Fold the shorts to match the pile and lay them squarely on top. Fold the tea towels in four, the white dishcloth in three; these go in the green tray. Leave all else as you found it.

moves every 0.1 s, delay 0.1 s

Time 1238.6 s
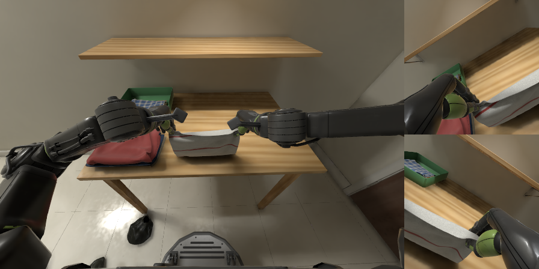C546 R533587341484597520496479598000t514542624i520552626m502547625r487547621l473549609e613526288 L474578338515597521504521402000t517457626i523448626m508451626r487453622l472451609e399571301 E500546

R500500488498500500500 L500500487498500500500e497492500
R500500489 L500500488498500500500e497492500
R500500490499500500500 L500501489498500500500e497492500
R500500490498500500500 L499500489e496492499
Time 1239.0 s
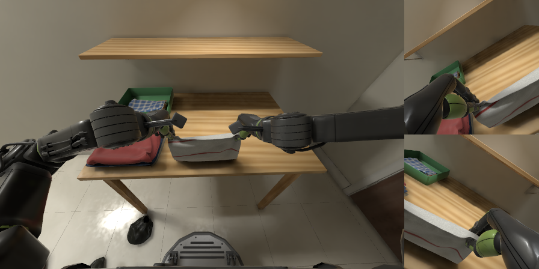C546 R533587337484597518496481598000t514542624i520552626m502547625r487547621l473549609e614525287 L474579333515597519504519402000t517457626i523448626m508451626r487453622l472451609e397567301 E500546

R500501491 L499500489498500500500e496493499
R499500492 L500500491e498493500
R500500494 L500500494
hold
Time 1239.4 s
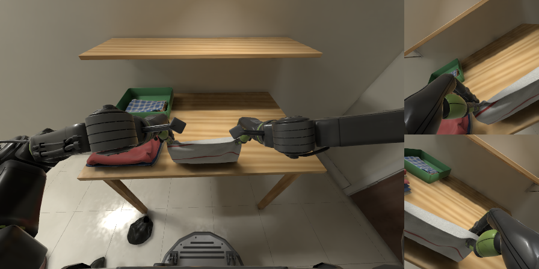C546 R533588334484597517496482598000t514542624i520552626m502547625r487547621l473549609e614525287 L474580329515597518504517402000t517457626i523448626m508451626r487453622l472451609e396565300 E500546

hold
hold
hold
hold
L500499499
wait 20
R499499500
R499499501 L500499501 B499500500
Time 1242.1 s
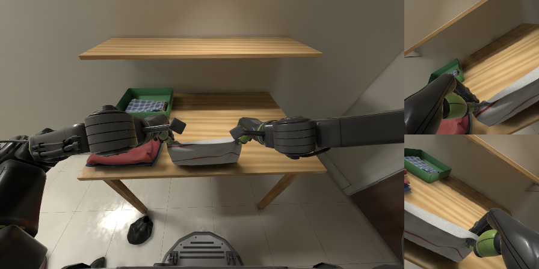C546 R533588334484597517496482598000t514542624i520552626m502547625r487547621l473549609e614525287 L474580329515597518504517402000t517457626i523448626m508451626r487453622l472451609e396565300 E500546

R500499503 L500499504 B496500500
R500499505 L500499505 B493500500
R500498507 L500499506 B491500500
R500498509 L500499509 B490499501
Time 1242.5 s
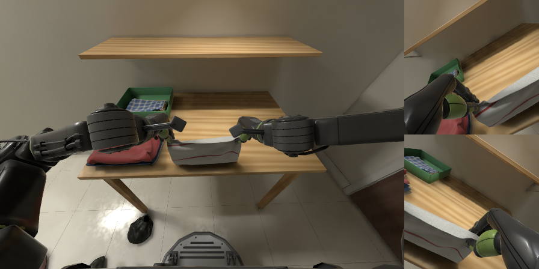C546 R532588336484597517496483598000t514542624i520552626m502547625r487547621l473549609e614526286 L474580331515597517504517402000t517457626i523448626m508451626r487453622l472451609e396565300 E500546

R500499511 L499499511 B488499501
R500499513 L500499513 B486500500
R499499513 L500499514 B485500500
R499498513 L499499513 B485499501
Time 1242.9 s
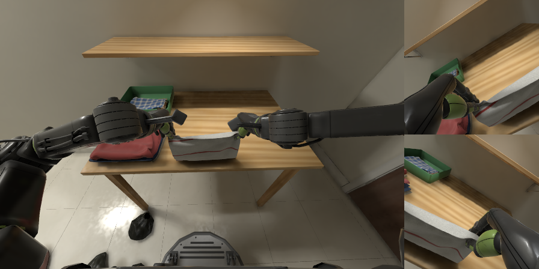C546 R532588341484597516496483598000t514542624i520552626m502547625r487547621l473549609e613526288 L474580337515597517504517402000t517457626i523448626m508451626r487453622l472451609e396565299 E500546

R500499514 L500499514 B485499501
R500499514 L500499514 B486500500
R500499513 L500499513 B487500500
R499499512 L499499512 B487499500
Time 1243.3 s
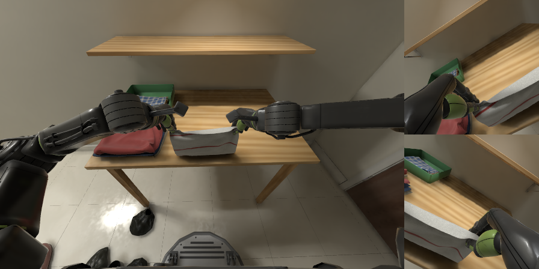C546 R532588348484597516496483598000t514542624i520552626m502547625r487547621l473549609e611526290 L474580344515597517504517402000t517457626i523448626m508451626r487453622l472451609e397566300 E500546

R500498509 L500499509 B489499500
R500498507e496496502 L501498507 B491500501
R500499506 L500499507 B493500501
R499499504 L498499505 B495500500
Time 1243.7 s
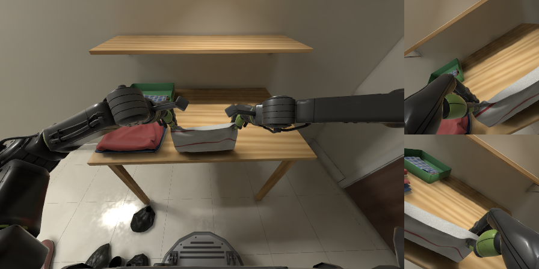C546 R532588352484597516496483598000t514542624i520552626m502547625r487547621l473549609e610525292 L474579348515597517504517402000t517457626i523448626m508451626r487453622l472451609e398566301 E500546

R500499501
R500499500 L500499499
hold
hold
